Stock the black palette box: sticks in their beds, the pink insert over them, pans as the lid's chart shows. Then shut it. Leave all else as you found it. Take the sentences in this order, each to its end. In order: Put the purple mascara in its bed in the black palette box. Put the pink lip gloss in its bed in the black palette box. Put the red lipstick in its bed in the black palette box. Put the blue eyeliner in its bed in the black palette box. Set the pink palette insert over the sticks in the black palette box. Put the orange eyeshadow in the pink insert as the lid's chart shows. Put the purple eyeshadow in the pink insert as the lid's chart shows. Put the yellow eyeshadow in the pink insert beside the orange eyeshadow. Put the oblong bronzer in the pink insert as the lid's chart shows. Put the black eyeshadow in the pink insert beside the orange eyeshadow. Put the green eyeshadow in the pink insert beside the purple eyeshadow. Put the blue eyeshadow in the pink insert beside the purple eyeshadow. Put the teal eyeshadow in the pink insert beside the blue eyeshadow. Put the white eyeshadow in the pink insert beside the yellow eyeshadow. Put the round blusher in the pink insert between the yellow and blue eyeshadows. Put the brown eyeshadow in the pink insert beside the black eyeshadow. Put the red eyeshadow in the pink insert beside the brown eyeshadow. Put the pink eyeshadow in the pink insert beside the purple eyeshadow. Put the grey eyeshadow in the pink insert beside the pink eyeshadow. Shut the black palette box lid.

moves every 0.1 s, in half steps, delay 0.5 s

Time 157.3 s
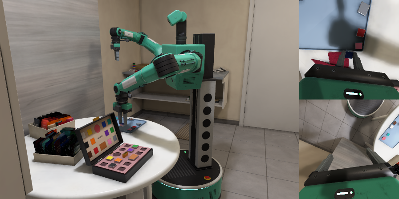C515 R434546725500600500525500403110e482505805 L462629576500600500583500445025e521536519

L529484393500492500500e575504493
L518490391500494500500e560508495
L502498390497494499500e535504498
L491508390497494499500e512502499
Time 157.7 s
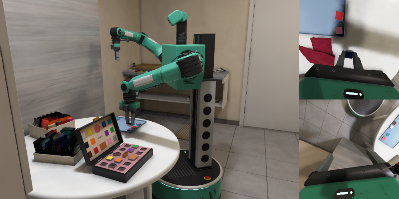C515 R434546725500600500525500403110e482506805 L474622556500600500586500449025e545536510

L476514393498494501500
L466518400500494500500
L462522417
L463520435498498501500
